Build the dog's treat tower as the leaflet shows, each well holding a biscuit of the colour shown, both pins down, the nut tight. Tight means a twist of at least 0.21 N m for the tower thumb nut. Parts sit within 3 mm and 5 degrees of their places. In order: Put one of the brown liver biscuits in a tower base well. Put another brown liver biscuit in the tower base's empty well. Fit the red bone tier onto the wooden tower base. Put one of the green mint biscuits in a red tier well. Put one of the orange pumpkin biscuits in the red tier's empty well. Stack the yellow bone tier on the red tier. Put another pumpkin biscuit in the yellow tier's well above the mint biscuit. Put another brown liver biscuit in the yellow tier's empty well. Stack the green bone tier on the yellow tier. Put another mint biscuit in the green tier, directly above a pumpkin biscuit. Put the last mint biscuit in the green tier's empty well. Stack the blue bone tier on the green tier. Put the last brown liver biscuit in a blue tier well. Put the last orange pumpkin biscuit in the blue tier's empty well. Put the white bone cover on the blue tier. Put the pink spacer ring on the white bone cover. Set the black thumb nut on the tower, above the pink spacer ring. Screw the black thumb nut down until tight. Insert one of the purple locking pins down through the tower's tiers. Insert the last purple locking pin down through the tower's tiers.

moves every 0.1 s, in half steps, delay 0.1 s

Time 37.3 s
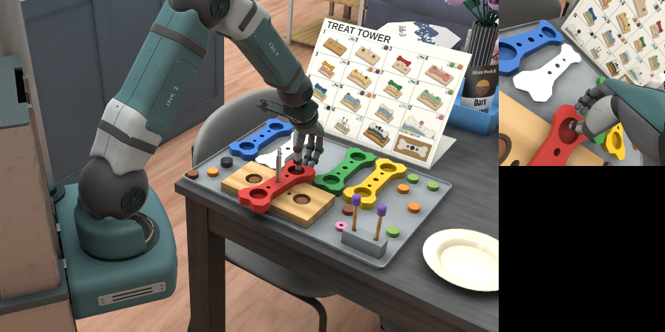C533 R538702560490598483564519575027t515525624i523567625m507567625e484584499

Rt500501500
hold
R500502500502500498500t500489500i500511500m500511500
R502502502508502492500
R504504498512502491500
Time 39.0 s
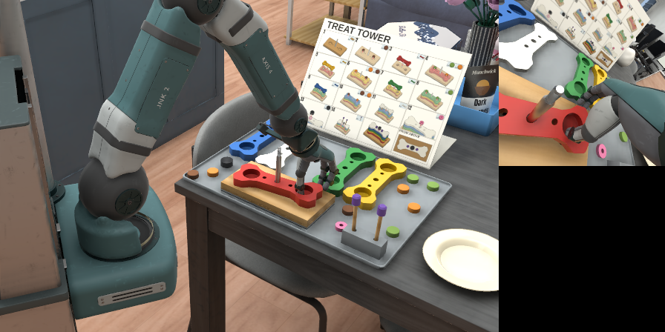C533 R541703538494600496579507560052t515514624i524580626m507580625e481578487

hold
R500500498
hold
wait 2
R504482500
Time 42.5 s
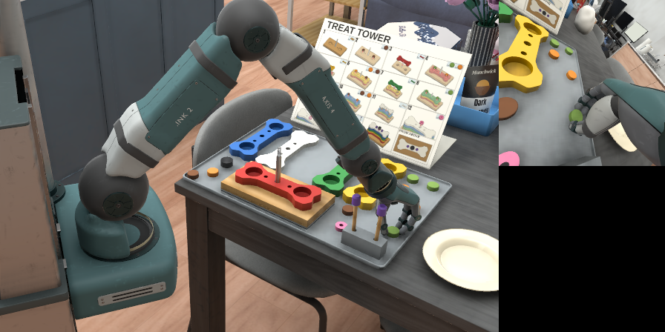C533 R583709510500600500595500531023t515527624i524565625m506565625e503589480

R500496500t500505499i500499500
R498480502500498500500i500498500m500497499
R492462510
R472458531500492500500i499497499
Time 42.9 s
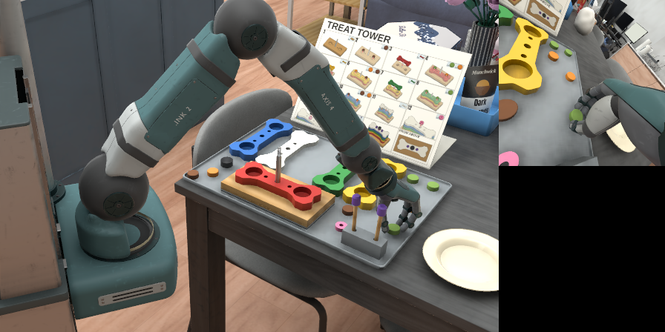C533 R583708510500600500595500531023t515528624i524566625m506565625e502588480

R453462554500486500500
R441470569500482500500t501505499
R432474577500480500500
R430478579500480500500
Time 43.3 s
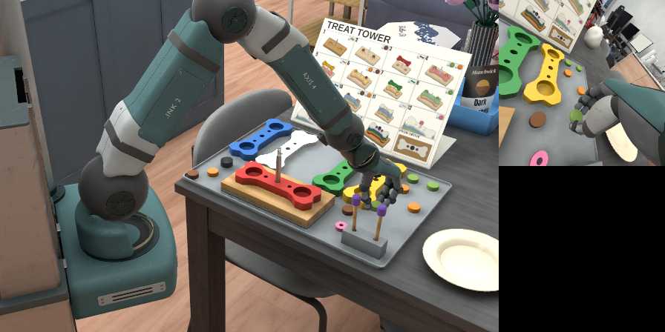C533 R573699522500600500591500541023t515528624i523565625m506565625e494583481

R432476581500480502500
R432476581500478502500
R430476583500478500500
R428478581502478500500
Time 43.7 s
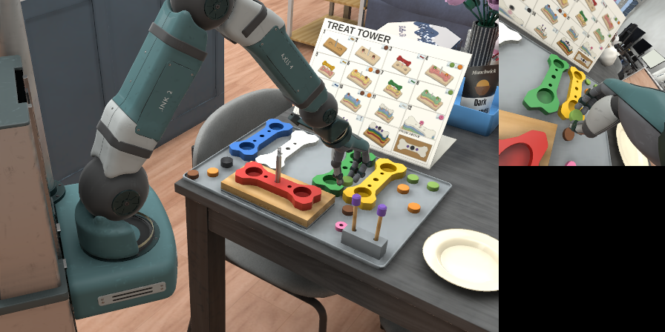C533 R558694538500600499583500555023t515528624i523565625m506565625e485579485

R426478578502478502500
R420482572500478502500
R413486564500478502500
R402494545502480500500
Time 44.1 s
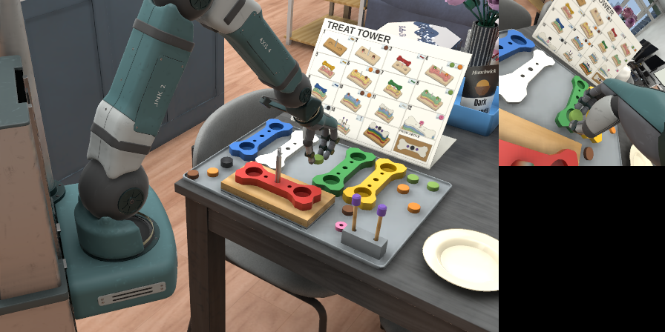C533 R543690553500600499573500568022t515528624i523565625m506565625e478576488

R397504525502482500500
R396516501500484502500
R401524485500486502500
R413526478500488500500
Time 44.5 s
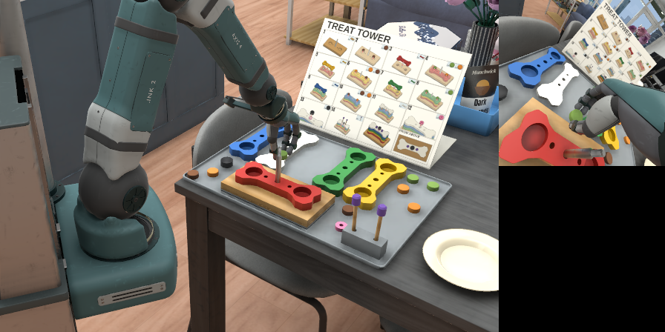C533 R522691556500600500564500577022t515528624i523565625m506565625e469573487

R429524478500490500500
R455526488500494502500
R476526495
R490518500
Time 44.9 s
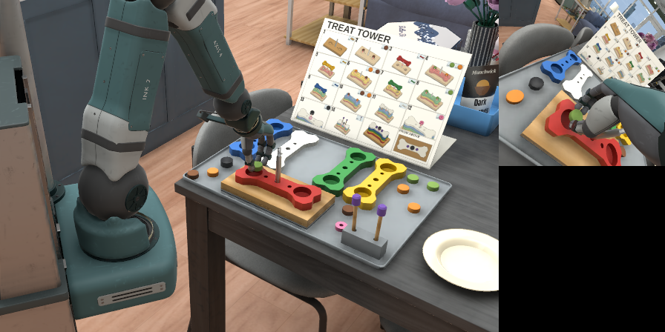C533 R509697552500600500559500581022t515528624i523565625m506565625e465572485

R496506500
hold
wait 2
Rt500502500i500499500m500499500
Rt500499500i500499500m500499500
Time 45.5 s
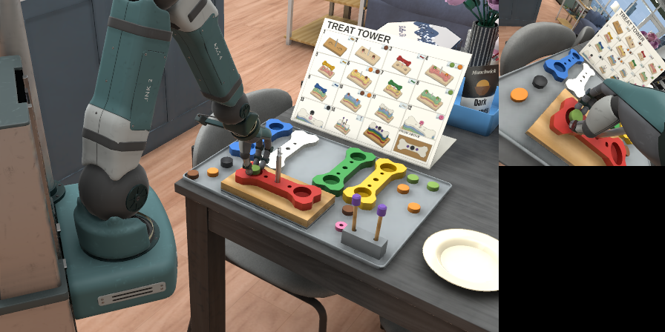C533 R508698552500600500559500581022t515528624i523565625m506565625e466573487

Rt500498500i500502500m500502500
Rt500496500i500504500m500504500
Ri500505500m500504500
Ri500503500m500504500
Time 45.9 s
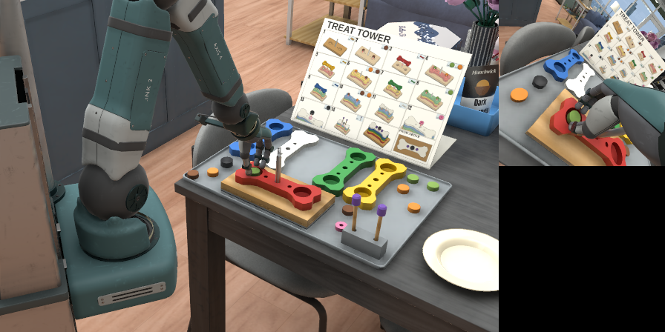C533 R508698552500600500559500581029t515525624i523568625m506568625e466573487

Ri500502500
hold
hold
hold
R504496506504498496500
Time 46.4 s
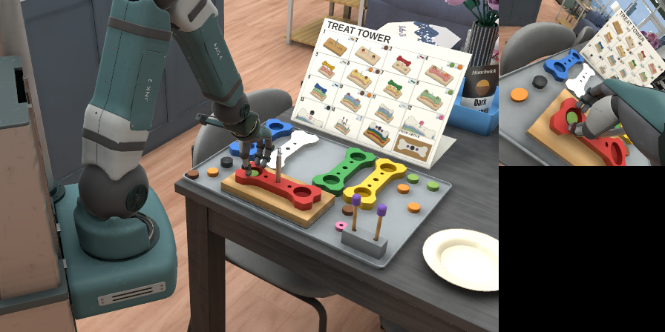C533 R508698552500600500559500581033t515523624i523570625m506571625e466573487

R509490512510498493500
R511492517512500491500
R511498517514500491500
R507506512510500493500
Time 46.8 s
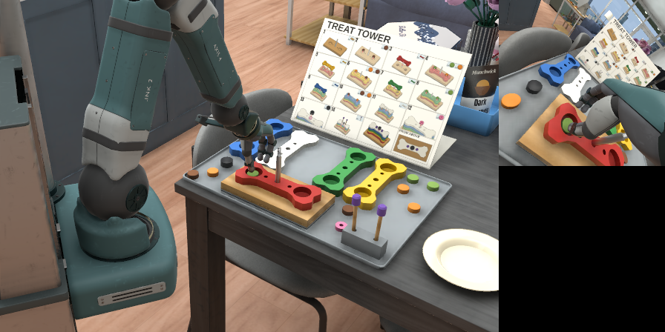C533 R511697555505600507558491581033t515523624i523570625m506571625e466573487

R504514506506500496500
R504512502
hold
R504502500t500499500
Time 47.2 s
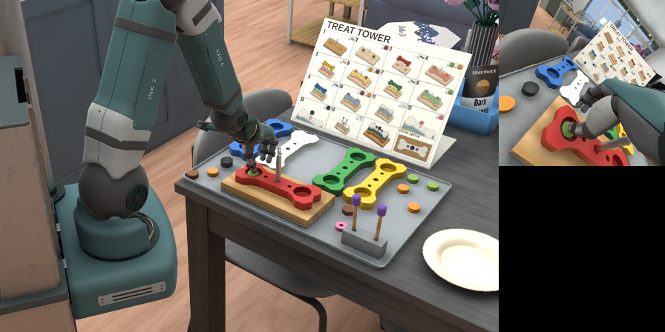C533 R512699557508599511558487580033t515523624i523570625m506571625e468574490

hold
hold
R502500500
R502492496500500500500
R500482490500502500500
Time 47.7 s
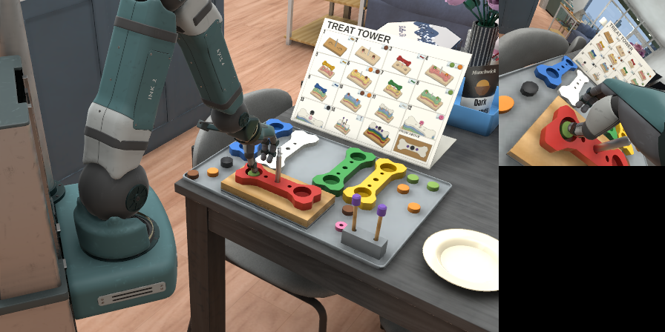C533 R512699557508599511558487580033t515523624i523570625m506571625e468574490

R501482484
R501488482500502498500
R501496488500502500500
hold
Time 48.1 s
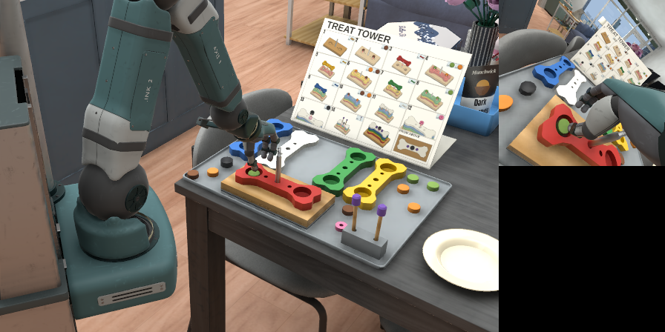C533 R512696555508599511559487580033t515523624i523570625m506571625e466572486

hold
hold
hold
R492494504498496498500t500497500i500503500m500503500
R480492509496490498500
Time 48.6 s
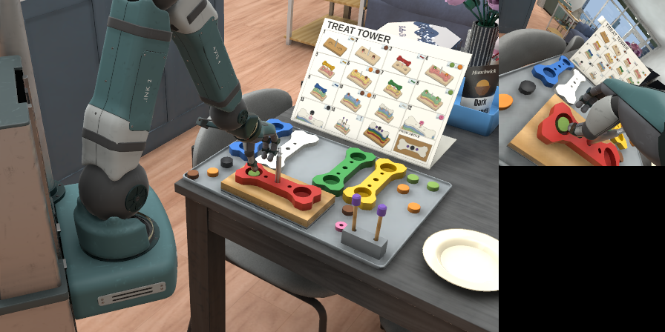C533 R512695554508599511559487580034t515523624i523571625m506571625e466572486

R463496514492482496500t500498500
R453504520490476496500
R445508523488472495500
R443508525488470493500
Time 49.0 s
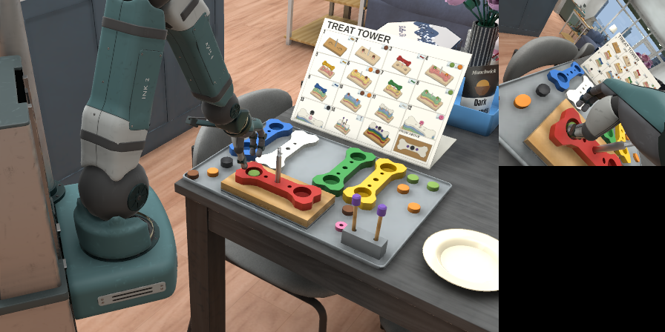C533 R504695557510599506547490588039t515520624i523573625m506574625e463572485

R441506525488470493500
R441508525490468494500
R441508525490468492500
R443512523490470492500
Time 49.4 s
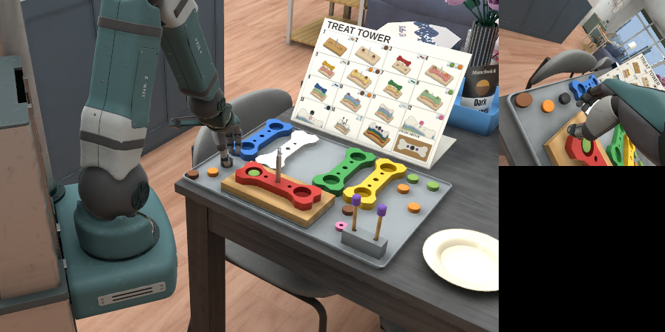C533 R493697562516599501525496597039t515520624i523573625m506574625e461572488

R449522520492474494500
R459532516494478494500
R473536511
R488532505500496500500
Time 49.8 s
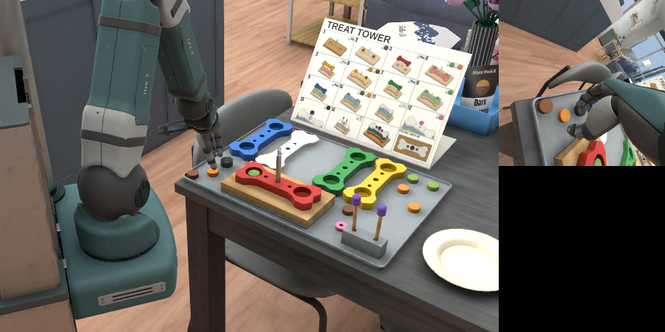C533 R484702565521598498507500600039t515520624i523573625m506574625e460574493

R496518502
R498506500
hold
hold
